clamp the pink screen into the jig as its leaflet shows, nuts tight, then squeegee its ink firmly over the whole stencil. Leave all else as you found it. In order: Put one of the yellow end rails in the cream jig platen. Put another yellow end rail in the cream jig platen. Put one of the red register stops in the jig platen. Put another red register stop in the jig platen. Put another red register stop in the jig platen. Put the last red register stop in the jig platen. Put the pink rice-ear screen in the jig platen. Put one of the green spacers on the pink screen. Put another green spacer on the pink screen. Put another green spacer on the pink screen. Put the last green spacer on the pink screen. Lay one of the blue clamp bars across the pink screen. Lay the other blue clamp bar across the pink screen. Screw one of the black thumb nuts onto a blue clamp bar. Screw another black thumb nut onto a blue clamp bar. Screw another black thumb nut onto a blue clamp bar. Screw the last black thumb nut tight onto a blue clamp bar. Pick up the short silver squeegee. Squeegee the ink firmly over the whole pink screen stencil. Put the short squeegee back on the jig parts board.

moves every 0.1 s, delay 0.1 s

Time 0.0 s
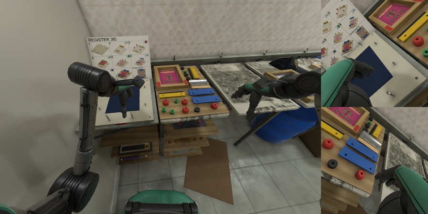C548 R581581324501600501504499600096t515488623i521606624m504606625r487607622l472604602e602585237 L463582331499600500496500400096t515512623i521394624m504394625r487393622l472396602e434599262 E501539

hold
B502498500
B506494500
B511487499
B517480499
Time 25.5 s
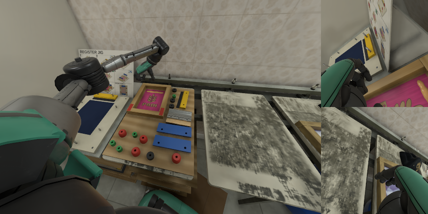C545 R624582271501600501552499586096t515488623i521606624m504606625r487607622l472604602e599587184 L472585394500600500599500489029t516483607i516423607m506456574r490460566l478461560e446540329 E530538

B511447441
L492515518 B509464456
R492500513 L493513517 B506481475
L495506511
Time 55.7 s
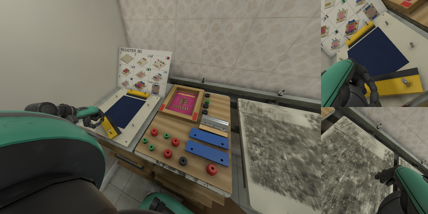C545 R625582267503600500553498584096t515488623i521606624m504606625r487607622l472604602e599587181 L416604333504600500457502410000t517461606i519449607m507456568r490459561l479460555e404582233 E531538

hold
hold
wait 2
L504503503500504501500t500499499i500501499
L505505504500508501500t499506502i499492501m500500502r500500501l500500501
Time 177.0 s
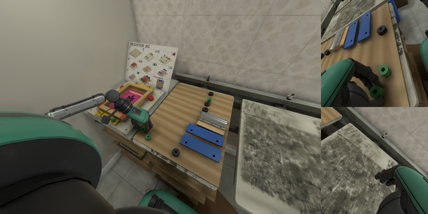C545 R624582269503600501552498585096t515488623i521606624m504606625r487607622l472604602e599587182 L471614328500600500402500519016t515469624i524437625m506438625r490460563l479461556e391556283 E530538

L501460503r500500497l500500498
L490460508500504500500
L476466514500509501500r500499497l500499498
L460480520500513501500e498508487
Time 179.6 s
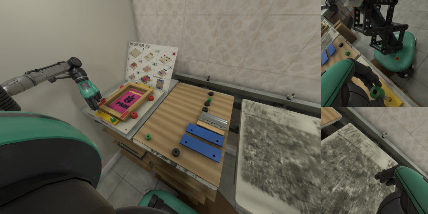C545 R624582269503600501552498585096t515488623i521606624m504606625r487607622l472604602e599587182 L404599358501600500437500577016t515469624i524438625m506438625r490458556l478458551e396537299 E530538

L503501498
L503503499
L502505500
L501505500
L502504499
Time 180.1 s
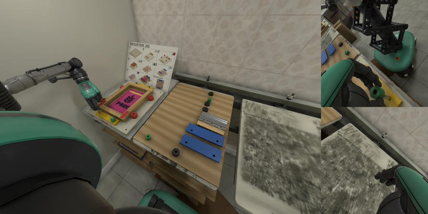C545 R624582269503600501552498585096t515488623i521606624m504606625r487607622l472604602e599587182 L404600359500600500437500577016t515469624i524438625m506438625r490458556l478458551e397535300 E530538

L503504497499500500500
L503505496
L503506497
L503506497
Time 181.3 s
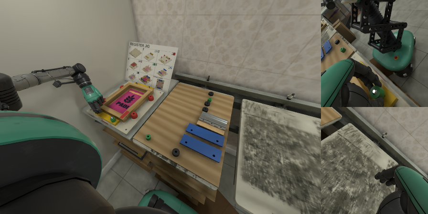C545 R624582269503600501552498585096t515488623i521606624m504606625r487607622l472604602e599587182 L404607359500600499437501578016t515469624i524438625m506438625r490458556l478458551e399533303 E530538

L503506496
L503506496
L503506496
L503506496
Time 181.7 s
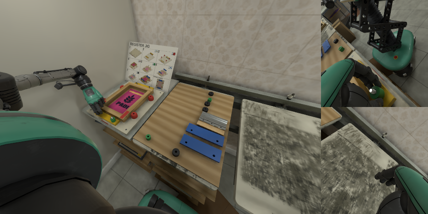C545 R624582269503600501552498585096t515488623i521606624m504606625r487607622l472604602e599587182 L404609359500600499437501578016t514469624i524438625m506438625r490457556l478458551e400533304 E530538

R502502499500500500500 L503500496
hold
R502502501 Lt503485496
hold
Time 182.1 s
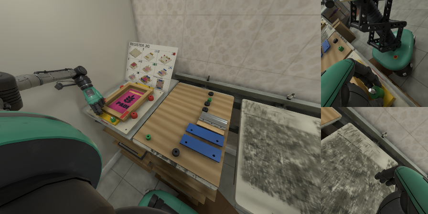C545 R624582268503600501552498585096t515488623i521606624m504606625r487607622l472604602e598587181 L404610359500600500437500578016t514469624i524438625m506438625r490457556l478458551e400533304 E530538

hold
L503500496
hold
Lt501493498i499504499m500504499
Lt500501500i500499500m500499500
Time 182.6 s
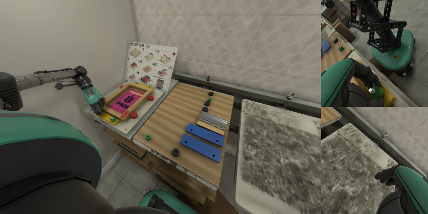C545 R624582268503600501552498585096t515488623i521606624m504606625r487607622l472604602e598587181 L404610359500600500437500578016t514469624i524438625m506439625r490457556l478458551e400533304 E530538

Lt500501500
Lt500501500i500498500m500498500
Lt500502500i500498500m500498500
Lt500504500i500497500m500497500
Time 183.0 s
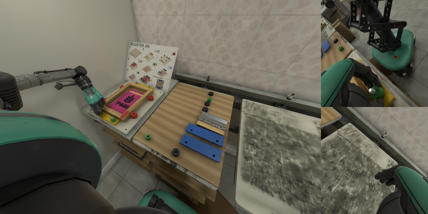C545 R624582268503600501552498585096t515488623i521606624m504606625r487607622l472604602e598587181 L404610359500600500437500578020t514471624i524436625m506437625r490457556l478458551e400533304 E530538

Lt500506500i500496500m500495500r500502503l500501503
Lt501506500r500502506
Lt501505500r500502506l501503504
Li500499500r500500502l501501504
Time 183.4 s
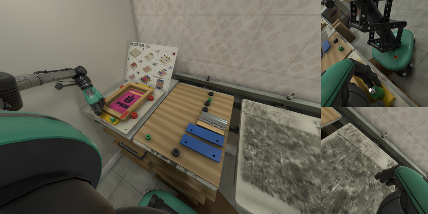C545 R624582268503600501552498585096t515488623i521606624m504606625r487607622l472604602e598587181 L404610359500600500437500578029t514476624i524432625m506432625r490459559l478459553e400533304 E530538

L503492496t501500501i500499500r500500502l501501504
L503481497t500499501r500500502
L509469495t500497500l500500502
L517462491r500500502
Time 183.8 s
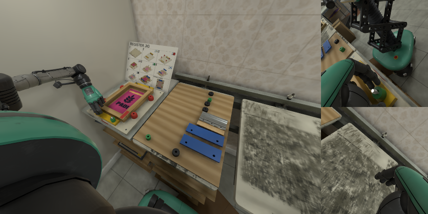C545 R624582268503600501552498585096t515488623i521606624m504606625r487607622l472604602e598587181 L404606359500600500437500578032t515478625i524431625m506431625r490460563l479461558e399533302 E530538

L531468485500499500500r500500502l500500501
L544482477500497501500r500500502
L554494472500496501500e490535474
L558499471500496501500e493529476
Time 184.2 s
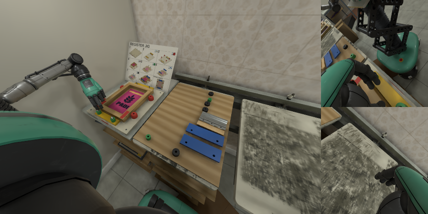C545 R624582268503600501552498585096t515488623i521606624m504606625r487607622l472604602e599587181 L414594354501600500435500576030t515476624i524431625m506431625r490460565l479461559e394544294 E530538

L560500471499496500500
L561501472499496500500
L561501473500496500500
L561501473500496499500e498513488
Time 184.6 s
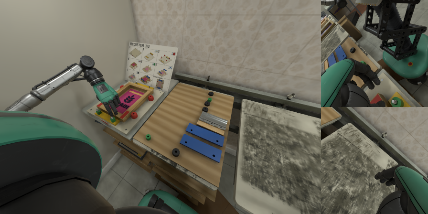C545 R624582268503600501552498585096t515488623i521606624m504606625r487607622l472604602e598587181 L437593341499600500431500573030t515475624i524431625m506431625r490460566l479461559e392552289 E530538

L562501473500496499500
L562501473500496499500
L563503475500497499500e500500500
L562506476500497498500e501491505
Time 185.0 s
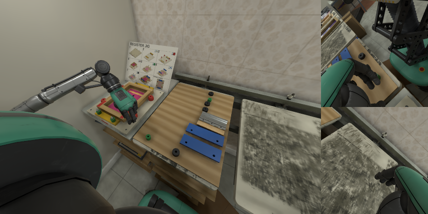C545 R624582268503600501552498585096t515488623i521606624m504606625r487607622l472604602e598587181 L460593328499600500427499568030t515475624i524431625m506431625r490460566l479461559e393551290 E530538

L551515482500498498500
L534527489
L520532497500499498500
L512532501
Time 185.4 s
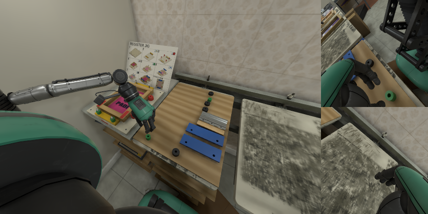C545 R624582268503600501552498585096t515488623i521606624m504606625r487607622l472604602e598587181 L477599319499600501425499566030t515475624i524431625m506431625r490460566l479461559e396538298 E530538

L508524503
L508512503
hold
hold
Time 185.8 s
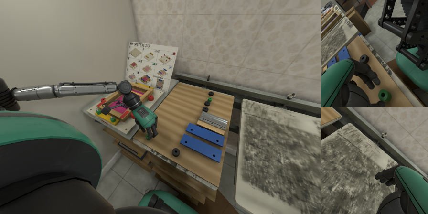C545 R624582268503600501552498585096t515488623i521606624m504606625r487607622l472604602e599587181 L478608319500600501424500565030t515475624i524431625m506431625r490460566l479461559e398535301 E530538

L508502503
hold
hold
L509503504
hold
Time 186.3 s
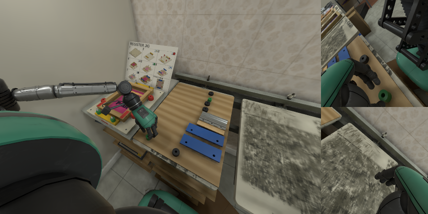C545 R624582268503600501552498585096t515488623i521606624m504606625r487607622l472604602e598587181 L478608319501600501424500565030t515475624i524431625m506431625r490460566l479461559e397535300 E530538

hold
L509503503
L509508503499501500500
L508514504
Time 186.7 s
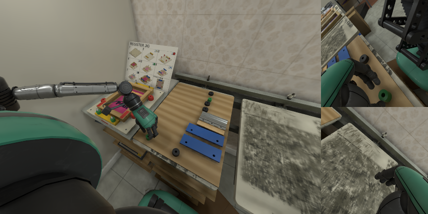C545 R624582268503600501552498585096t515488623i521606624m504606625r487607622l472604602e598587181 L478608319501600501424500565030t515475624i524431625m506431625r490460566l479461559e398534301 E530538

L508516504499501501500
L508515504
L507513505
L506513506
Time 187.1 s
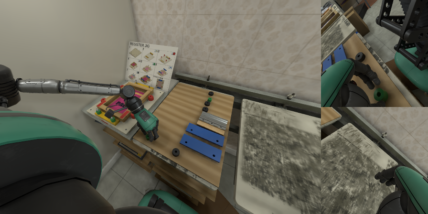C545 R624582268503600501552498585096t515488623i521606624m504606625r487607622l472604602e598587181 L478614319499600500425500566030t515475624i524431625m506431625r490460566l479461559e402529305 E530538

hold
hold
L505503505
hold
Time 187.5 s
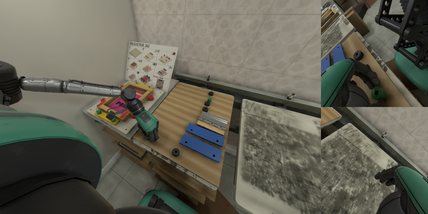C545 R624582268503600501552498585096t515488623i521606624m504606625r487607622l472604602e598587181 L479616319500600500425500566030t515475624i524431625m506431625r490460566l479461559e403528306 E530538

Lt500498500i500502500m500503500
Lt500496500i500505500m500505500
Lm500505500
Lt500496500i500505500m500505500
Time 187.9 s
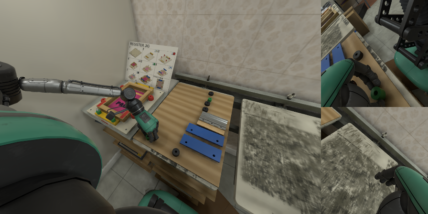C545 R624582268503600501552498585096t515488623i521606624m504606625r487607622l472604602e598587181 L478616319500600500425500566024t515473624i524434625m506435626r490460566l479461559e403528306 E530538

Lt500496500i500505500m500505500
Li500505500m500505500
Lt499500500i500501500m500501500
Lt500493498i499503499m500503498r500500499
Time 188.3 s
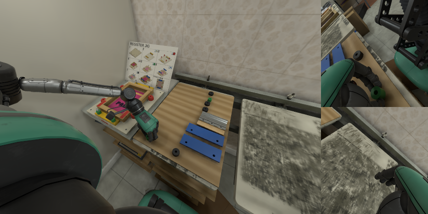C545 R624582268503600501552498585096t515488623i521606624m504606625r487607622l472604602e598587181 L478616319500600500425500566018t515472625i524438626m506439626r490460566l479461559e403528306 E530538

Lt501486496i499506498m500505497r500500497l501500498
Lt502482494i499508497m499508496
L506500505t502483495r500500497l501499497
L507489505t502483495i498509497m499508497r500500497
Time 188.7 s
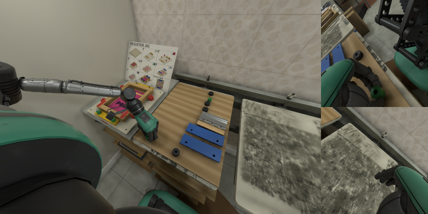C545 R624582268503600501552498585096t515488623i521606624m504606625r487607622l472604602e598587181 L478616319500600500425500566016t515470624i524438625m506439625r490460563l479461558e403528306 E530538

L508477505l501500498
L509465505501500499500m500508497r500500497l500500498e472551464
L509459506501498499500e476554464
L506461511500487500500r500499497l500500498e478562459
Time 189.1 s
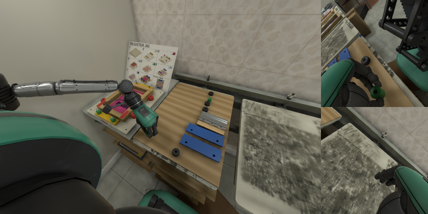C545 R624582268503600501552498585096t515488623i521606624m504606625r487607622l472604602e599587181 L479604319501600500424500565016t515470624i524438625m506440625r490460560l479460555e399532302 E530538

L505468515500476501500e482565457
L504482518500468501500t501484495r500499498l500499498
L503493519500464501500
L503500520499462501500
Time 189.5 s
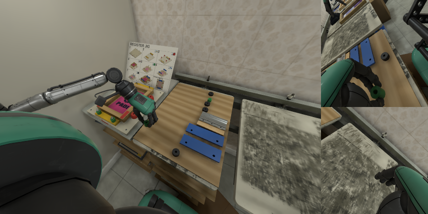C545 R624582268503600501552498585096t515488623i521606624m504606625r487607622l472604602e598587181 L479593324501600500406500535016t515470624i524438625m506440625r490459557l479460552e394547293 E530538

L503500520500462501500r499499499l500499499
L504500520500462501500
L504500520501462501500
L504500520500464500500
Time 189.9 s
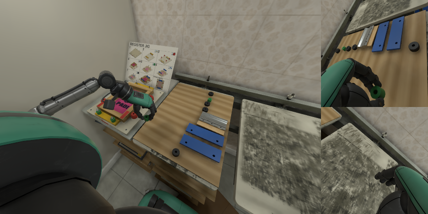C545 R624582268503600501552498585096t515488623i521606624m504606625r487607622l472604602e598587181 L478593331500600499402500483016t515470624i524438625m506440625r490458556l478459551e392557285 E530538

L505500519500466500500
L506500515500472500500
L506500511501479501500
L506500507500489500500
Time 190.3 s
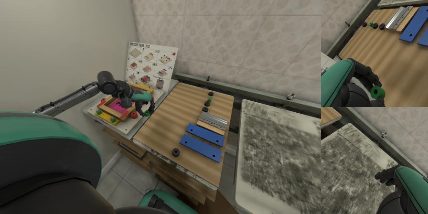C545 R624582268503600501552498585096t515488623i521606624m504606625r487607622l472604602e598587181 L478593337501600500418500442016t515470624i524438625m506440625r490458556l478459551e391558283 E530538

L506500504500496500500
hold
hold
hold
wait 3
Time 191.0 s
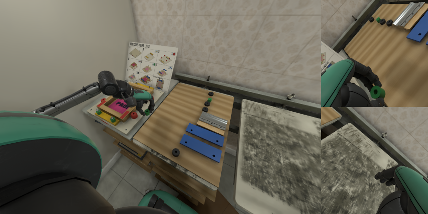C545 R624582268503600501552498585096t515488623i521606624m504606625r487607622l472604602e598587181 L478593338500600500422500437016t515470624i524438625m506440625r490458556l478459551e391557284 E530538

L505501501t500484495r500499499
hold
hold
L506500502
Le500522477
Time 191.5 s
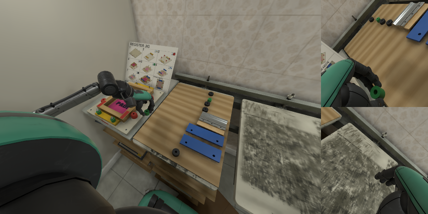C545 R624582268503600501552498585096t515488623i521606624m504606625r487607622l472604602e598587181 L478593338500600500422500437016t515470624i524438625m506440625r490457556l478459551e391558284 E530538

Le507537476
Le515553473
Le522560472
L506500502e527558472
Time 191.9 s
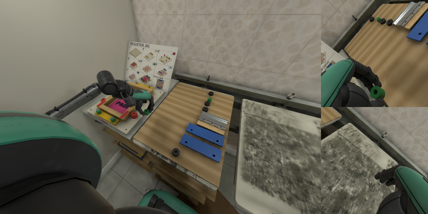C545 R624582268503600501552498585096t515488623i521606624m504606625r487607622l472604602e598587181 L477592338500600500422500437016t515470624i524438625m506440625r490457556l478459551e394565282 E530538

Le531555473
L504501501e534550474
Le536545475
L503501501e538540477
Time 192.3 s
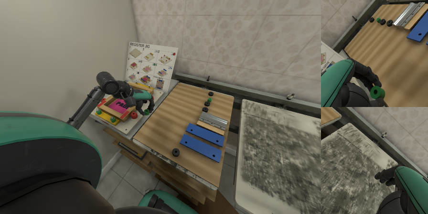C545 R624582268503600501552498585096t515488623i521606624m504606625r487607622l472604602e598587181 L477593338500600500422500437016t515470624i524438625m506440625r490457556l478459551e406584279 E530538

Le539534480
Le527523482
hold
hold
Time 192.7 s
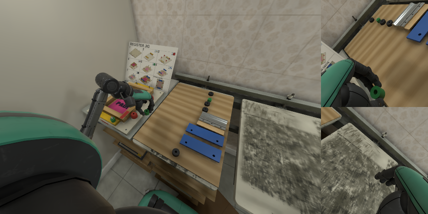C545 R624582268503600501552498585096t515488623i521606624m504606625r487607622l472604602e598588181 L477593338501600500422500437016t515470624i524438625m506440625r490457556l478459551e421597276 E530538

hold
L503501511500495500500
L502502522500488500500
L501502537500479500500
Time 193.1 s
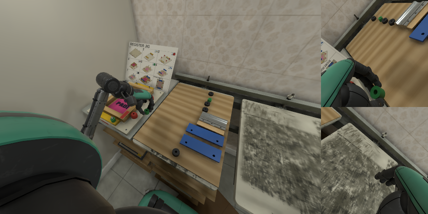C545 R624582268503600501552498585096t515488623i521606624m504606625r487607622l472604602e598588181 L477593341500600500425500434016t515470624i524438625m506440625r490457556l478459551e422597276 E530538

L500502548500473500500
L500501557500468500500
L499501562500465500500
L499501564500464500500
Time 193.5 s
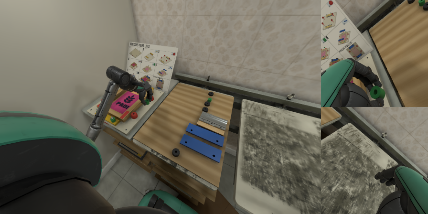C545 R624582268503600501552498585096t515488623i521606624m504606625r487607622l472604602e598587181 L476593360500600500456500410016t515470624i524438625m506440625r490457556l478459551e426596285 E530538

L499502564500464500500
L499503564501464500500
L499503563501464500500
L499503563501464500500
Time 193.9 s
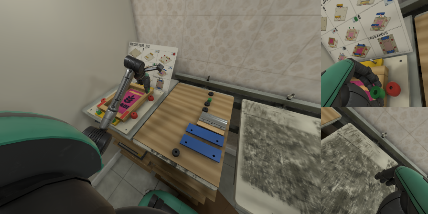C545 R624582268503600501552498585096t515488623i521606624m504606625r487607622l472604602e598587181 L475593385500600500505500400016t515470624i524438625m506440625r490457556l478459551e438590300 E530538

L499503563500464500500
L499505560500466500500
L499507554501470501500
L500514538501479501500
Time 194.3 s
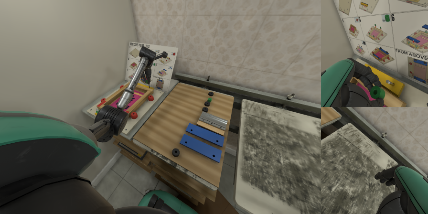C545 R624582268503600501552498585096t515488623i521606624m504606625r487607622l472604602e598587181 L474594409500600499550499414016t515470624i524438625m506440625r490457556l478459551e455578315 E530538

L501519521501488500500
L502517508
L502509503
hold
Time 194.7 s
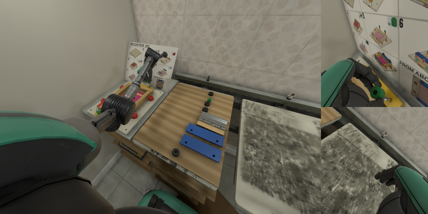C545 R624582268503600501552498585096t515488623i521606624m504606625r487607622l472604602e598587181 L474599417500600500563500422016t515470624i524438625m506440625r490457556l478459551e463569320 E530538

hold
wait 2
L502503502
L502503503
hold
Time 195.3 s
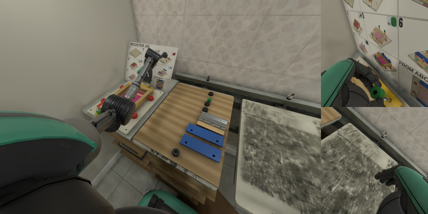C545 R624582268503600501552498585096t515488623i521606624m504606625r487607622l472604602e598587181 L474599417500600500563500422016t515470624i524438625m506440625r490457556l478459551e463570319 E530538

hold
hold
L503503498
L504503495
L503503496
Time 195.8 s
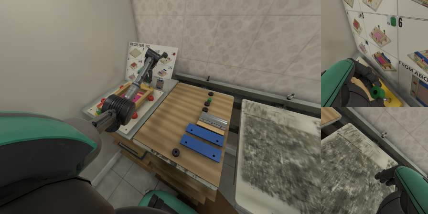C545 R624582268503600501552498585096t515488623i521606624m504606625r487607622l472604602e598587181 L474599416500600500563500422016t515470624i524438625m506440625r490457556l478459551e463570319 E530538

hold
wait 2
L502503501
L502504501
L502506501
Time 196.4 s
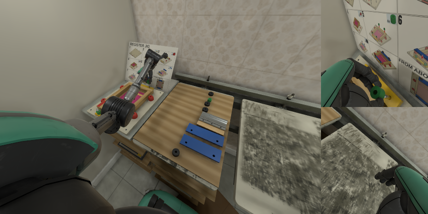C545 R624582268503600501552498585096t515488623i521606624m504606625r487607622l472604602e598587181 L474599415500600500563500422016t515470624i524438625m506440625r490457556l478459551e463571319 E530538

L502508502
L502509502
L502509501
L502508501
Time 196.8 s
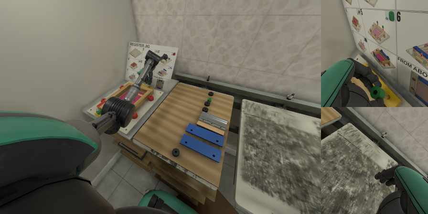C545 R624582268503600501552498585096t515488623i521606624m504606625r487607622l472604602e598587181 L474601416500600500563500422016t515470624i524438625m506440625r490457556l478459551e463572318 E530538

L502508501
L502508502
L503509501
L503508501
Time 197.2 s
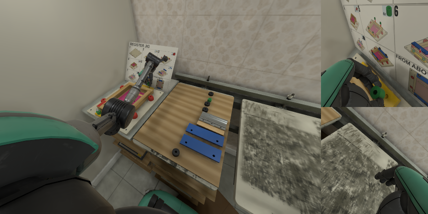C545 R624582268503600501552498585096t515488623i521606624m504606625r487607622l472604602e598587181 L474604415500600500563500422016t515470624i524438625m506440625r490457556l478459551e463573318 E530538

L502508501
L501508502t502484495i498510496m500507497
L502509502
L502509501
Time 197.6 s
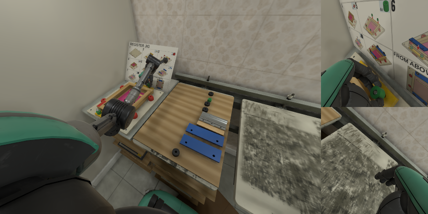C545 R624582268503600501552498585096t515488623i521606624m504606625r487607622l472604602e598587181 L474606415500600500563500422016t515470624i523438625m506440625r490457556l478459551e463573318 E530538

L502509501
L502508501
L502508501
L502507501
